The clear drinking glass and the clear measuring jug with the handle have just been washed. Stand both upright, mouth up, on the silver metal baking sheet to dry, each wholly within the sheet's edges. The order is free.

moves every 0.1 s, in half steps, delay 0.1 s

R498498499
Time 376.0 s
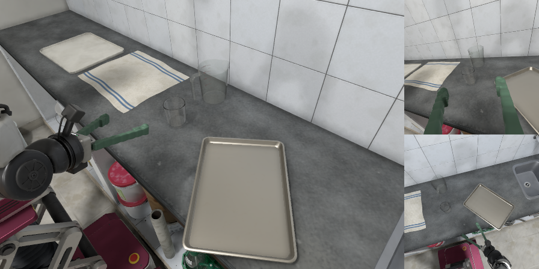C544 R454602366531541586593503464096e407493319

R500506509
R504516525497498501500
R510530551493498501500
R515542572490498501500
R516550587489498503500
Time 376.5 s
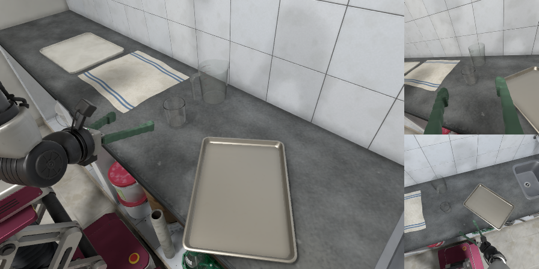C544 R456608377529544585594502466096e412495324

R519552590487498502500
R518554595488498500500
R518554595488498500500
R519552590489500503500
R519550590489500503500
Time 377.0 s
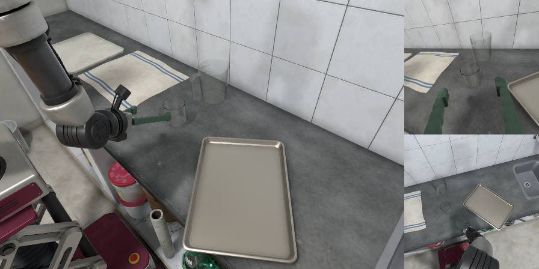C544 R462624404526554580595501468096e422502340

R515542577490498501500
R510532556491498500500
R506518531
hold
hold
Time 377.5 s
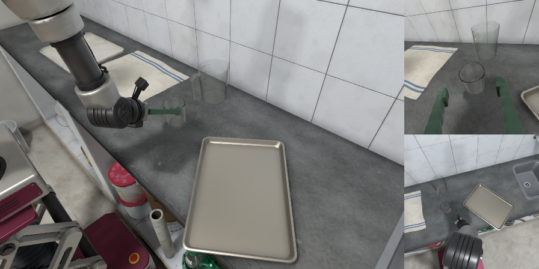C544 R465630415525559577595500470096e426506351

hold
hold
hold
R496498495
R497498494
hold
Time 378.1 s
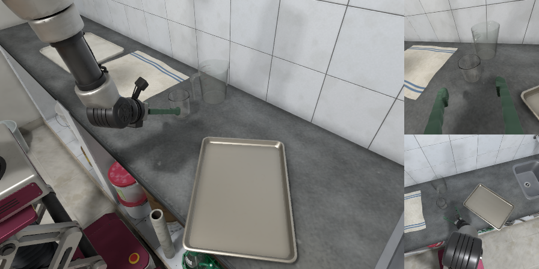C544 R465630415525559577595500469096e425506350

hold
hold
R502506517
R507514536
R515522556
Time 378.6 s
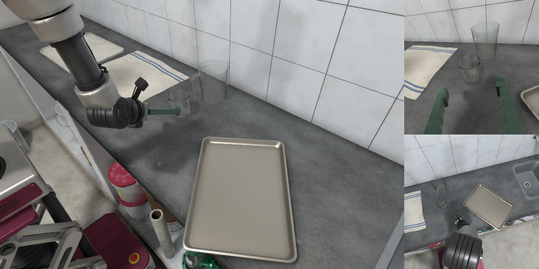C544 R465631417525558577595500469096e427508353

R518526567
R519528570
R519530565
R515532559
R513534551
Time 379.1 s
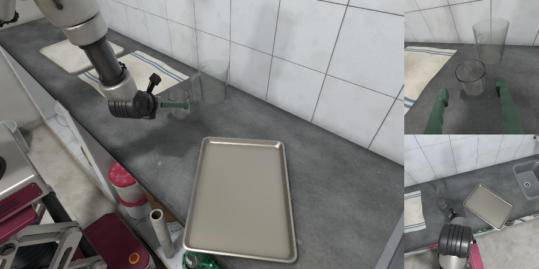C544 R471639435524559577595500470096e431517364

R513534543
R511536538
R508534534
R506526526
R502512513
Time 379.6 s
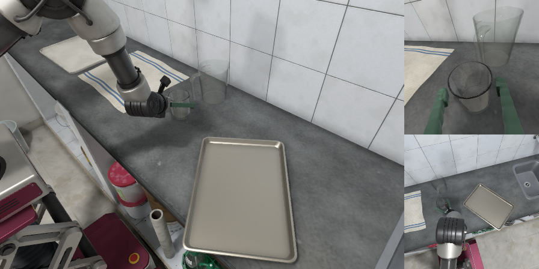C544 R475650447525559577595500470096e435527372

R499502502
hold
hold
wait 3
R496498500
hold
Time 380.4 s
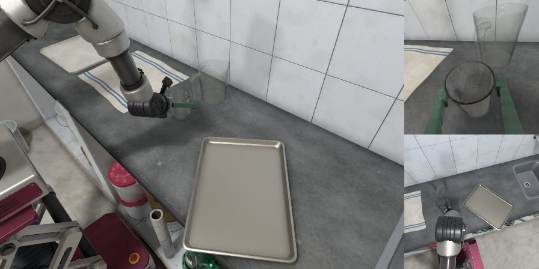C544 R475650448525559577595500469096e435527373

hold
hold
R496498498500500500460
R496498498500500500460
R496498498500500500460
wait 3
R498498499500500500460
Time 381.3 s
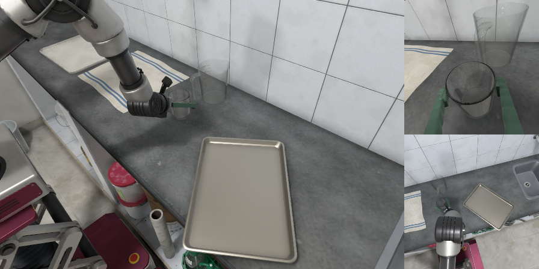C544 R475650448525559577595500469084e435527373

R496500498502500501490
R496500498500500500490
R496500498500500500490
hold
hold
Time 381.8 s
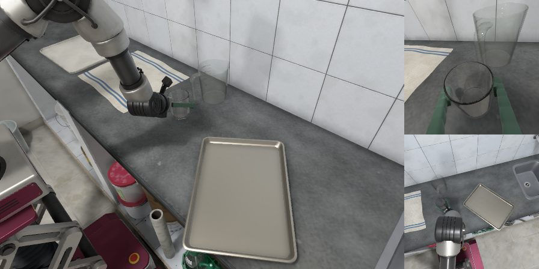C544 R475650448525559577595500469083e435527373

hold
hold
R496480498
R497456496
R500428491e488468477
R503418479
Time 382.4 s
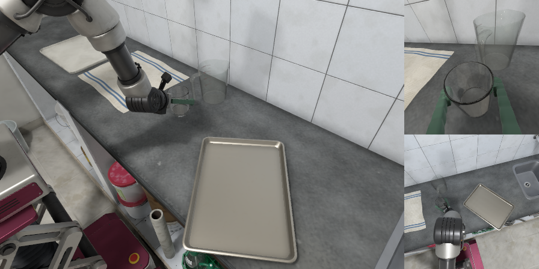C544 R475642447525559577595500469083e432521370

R514432458500508500500
R525460434500518500500
R532484417503524499500
R538496402503526499500
R539500396500526500500
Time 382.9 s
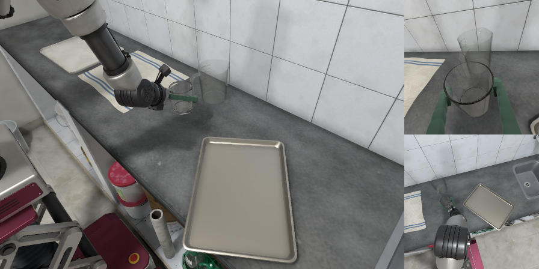C544 R482633429538558572589500454083e428512361

R539500396500526500500
R539500396500526500500
R541500397500526500500
R541500393500526500500e520514472
R540498394500526500500e520514472
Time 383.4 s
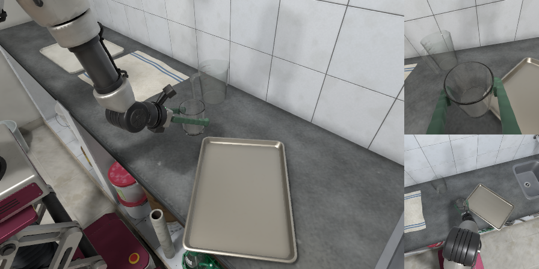C544 R495633398555558560573500432083e429511351

R540498394500526500500e517514477
R539500396500526500500e515516481
R540500394498526499500e515518481
R540498394500526500500
R541498393500526500500
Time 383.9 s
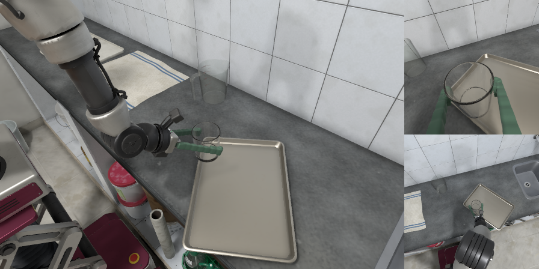C544 R506634370568558545555501416083e431511341

R537500395500526500500
R537500397500526500500
R539498396498528499500
R537498400498528499500
R533500407500528500500
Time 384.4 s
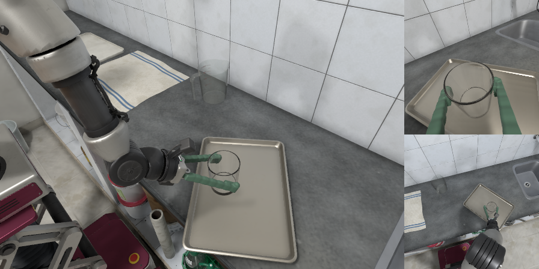C544 R517634344576559527533500405083e433513333

R525510427500522500500
R518520446500514500500
R513534464
R507546474500502500500
R502546483
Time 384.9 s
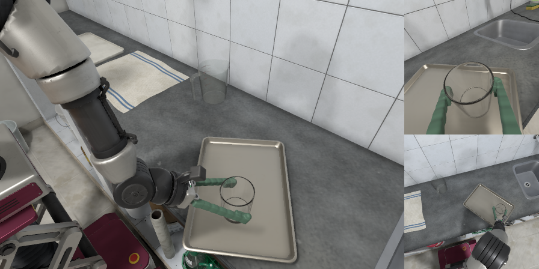C544 R521643332578559520524501403083e438521330

R499538493
R496520498
hold
hold
hold
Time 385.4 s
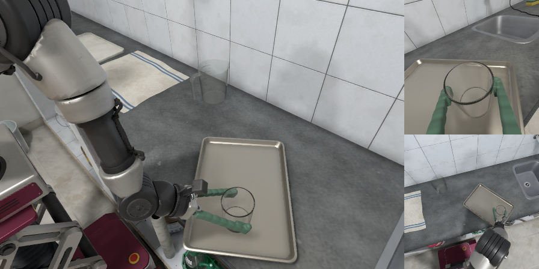C544 R521647332578559520524500403083e441526330

R499502497
R499506497e512520511
R497510496e514522512
R496510498e514522517
R496510498e514522519
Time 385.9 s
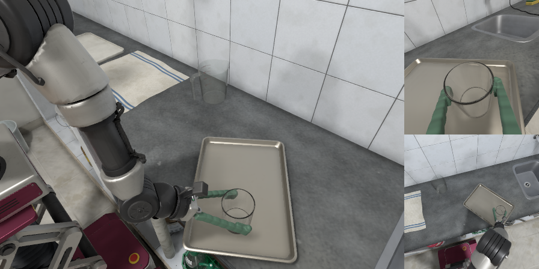C544 R521649332579558519524500403083e442527329

R496496498e506510517
R496496498502500501500e506508515
Re507512516
hold
hold
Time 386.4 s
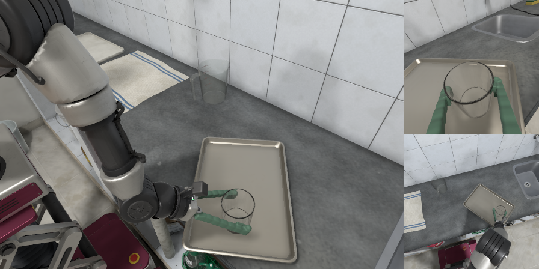C544 R521649332579559520524500403083e442527329

hold
R496498498500500500513
hold
hold
hold
hold
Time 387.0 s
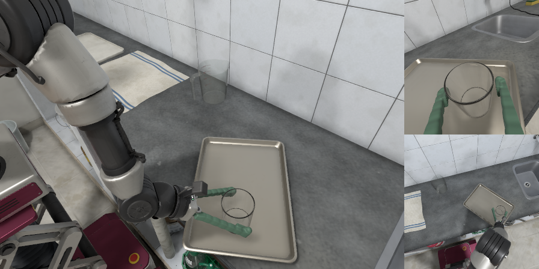C544 R521649332579559520524500403096e441527329

hold
R487484495
R473468492
R457448487
R448434487
R444430501500498500500
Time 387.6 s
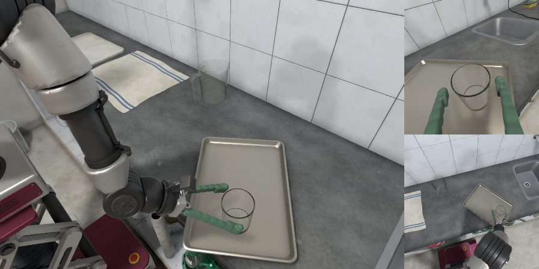C544 R513639330579559519524500403096e435517329

R446434523500496500500
R456444555500490500500
R466458582500486500500
R473466595500486500500
R474468597500486500500e480482553
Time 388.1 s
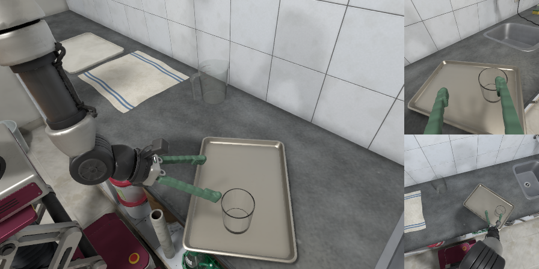C544 R502624350576559527533500406096e423503337

R473470599501484498500
R474472597501484498500
R474476597500486500500
R473478599500486500500
R473482599501486498500
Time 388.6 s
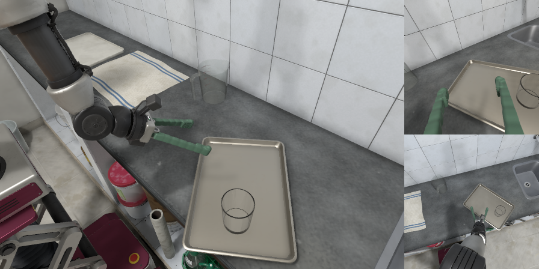C544 R496618374573558536544500410096e415497348

R472484601503484499500
R471486603500484500500
R471488603500484500500
R472492601500486500500
R472496601500486500500e500520566
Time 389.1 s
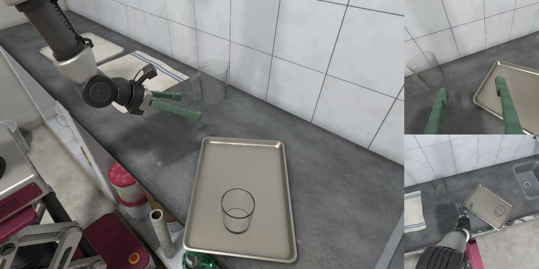C544 R488616402568558546556500417096e410495360

R471498603501484498500e495524579
R470500600503484499500e491528591
R472504601502484501500e488532592
R472506601500486500500e487536589
R473508595501486498500e492538580
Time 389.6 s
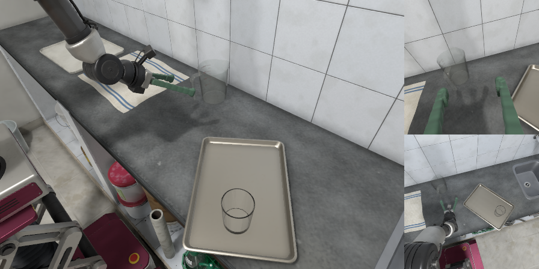C544 R481617431560558555567500426096e403498379

R474508588501486498500e492540576
R478506568501490498500e497536560
R482504549500494500500
R492500523500496500500
hold
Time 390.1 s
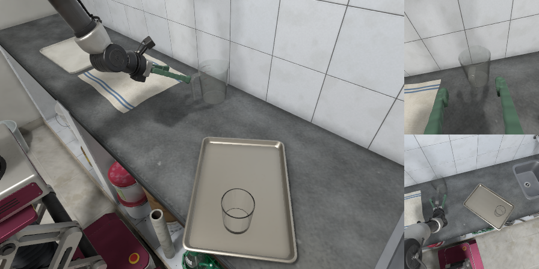C544 R477618447556557560573500432096e399502389

R498500499
R496498498
R498500499
R507512504
R516528513
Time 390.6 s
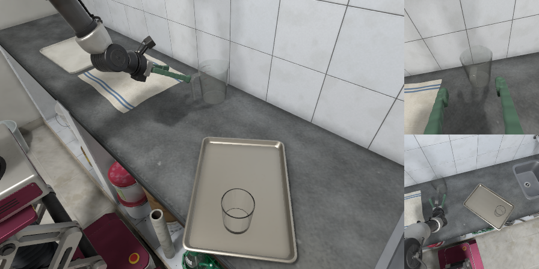C544 R478620448556557560574500432096e400503390

R524542522
R528552527
R527552526
R525548525
R523546524
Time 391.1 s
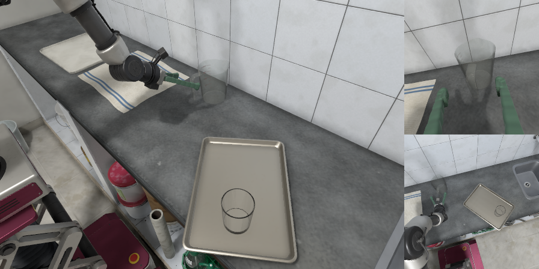C544 R485633455556557560574500432096e408516398

R521542523
R519538520
R513528514
R505514507
R499504502
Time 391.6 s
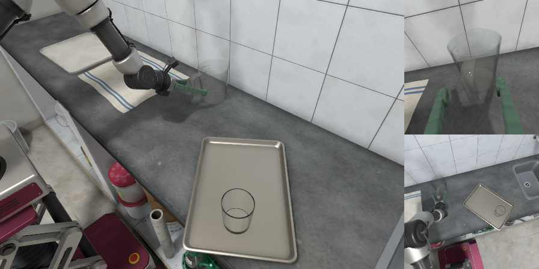C544 R490642460556557560574500432096e412525403

hold
hold
R499498497500500500460
R499498497500500500460
R496498498500500500460
R496498498500500500460
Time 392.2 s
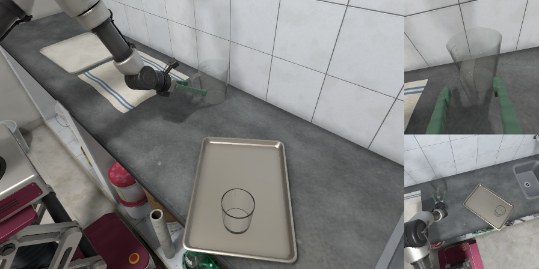C544 R490642460556557560573500432061e412525403

R496496498501500498460
R498496499501500498460
hold
R498498499
hold
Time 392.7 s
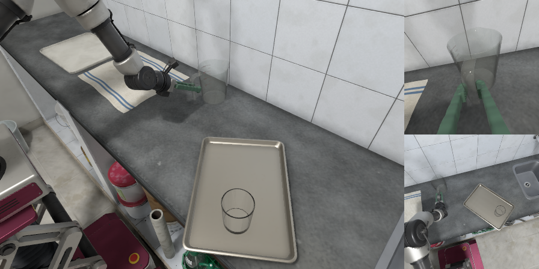C544 R490642460556557560573499432018e412525403

hold
R496480498
R497458496
R499430490
R501418478e492466477
R508434448500506500500e492472482
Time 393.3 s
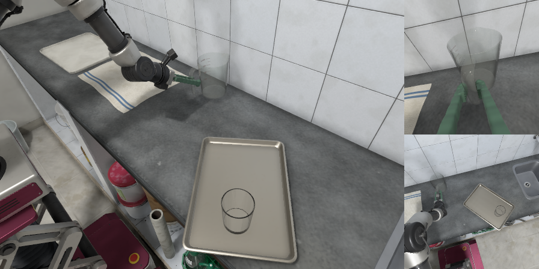C544 R490630458556557560573499432018e408516398

R515460419500510500500e505486482
R519482403501512498500e522502480
R523494396501512498500e530508478
R521500395501512498500
R521500393501512498500
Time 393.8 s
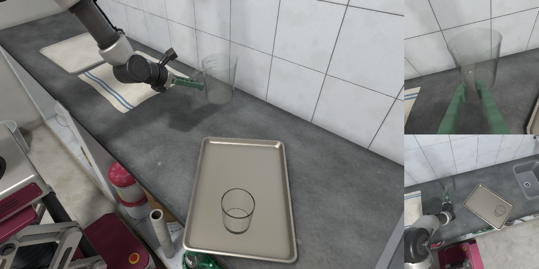C544 R496625431563557553565499424018e410509389

R521500393500512500500
R521500395500512500500
R522500391500512500500
R522500391500512500500
R522498394501512498500
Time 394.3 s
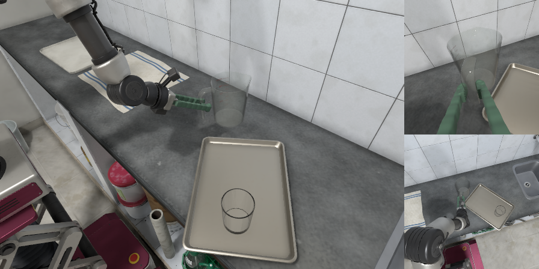C544 R502626402568557546556500417018e416508378

R521500393499514497500
R519500396498512499500
R517502402500512500500
R516510413500512500500
R513522434501508498500
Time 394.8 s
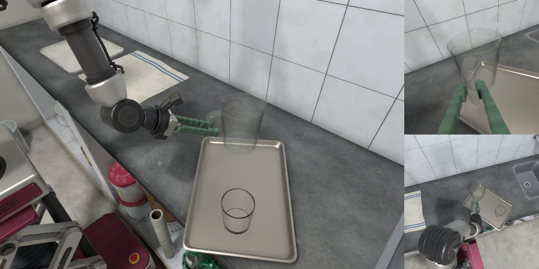C544 R507627379572557539548500412018e423509368

R508536456499504497500
R504548472
R502546485
R498536495
R496520498
